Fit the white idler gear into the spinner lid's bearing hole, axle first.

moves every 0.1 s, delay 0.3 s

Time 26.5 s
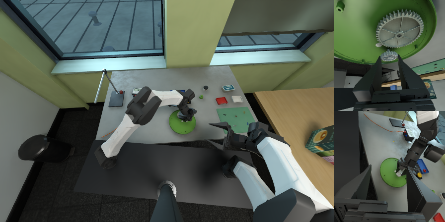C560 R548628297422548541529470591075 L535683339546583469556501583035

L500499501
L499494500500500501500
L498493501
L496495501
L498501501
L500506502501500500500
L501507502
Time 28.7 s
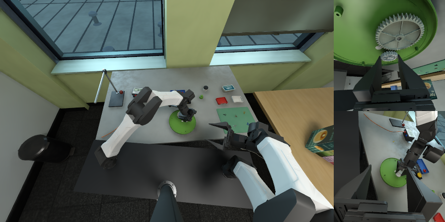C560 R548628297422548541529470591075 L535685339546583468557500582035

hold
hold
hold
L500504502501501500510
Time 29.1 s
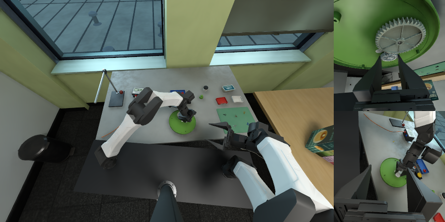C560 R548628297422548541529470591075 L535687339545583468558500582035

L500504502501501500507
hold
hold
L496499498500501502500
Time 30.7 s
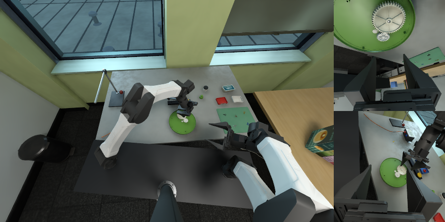C560 R548628297422548541529470591075 L532668343546583469557499582058

hold
hold
hold
hold
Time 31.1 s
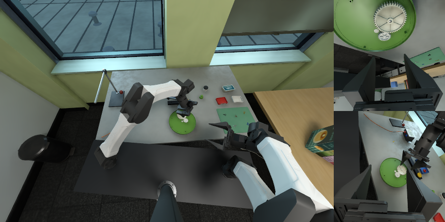C560 R548628297422548541529470591075 L531668343546583468558500582061

hold
hold
hold
hold
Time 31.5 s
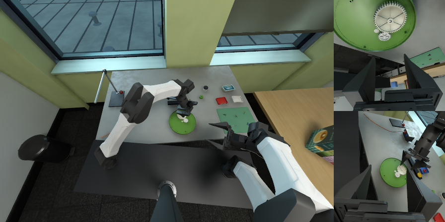C560 R548628297422548541529470591075 L531668343546583468558500582061

hold
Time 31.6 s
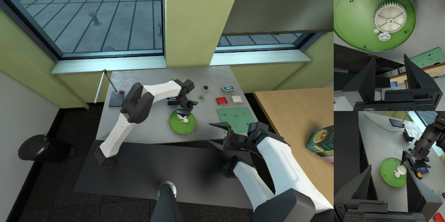C560 R548628297422548541529470591075 L531668343546583468558500582061

hold
hold
hold
hold
hold
hold
hold
hold
hold
hold
hold
hold
hold
hold
hold
hold
hold
hold
hold
hold
hold
hold
hold
hold
hold
hold
hold
hold
hold
hold
hold
hold
hold
hold
hold
hold
hold
hold
hold
hold
L501497499
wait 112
done
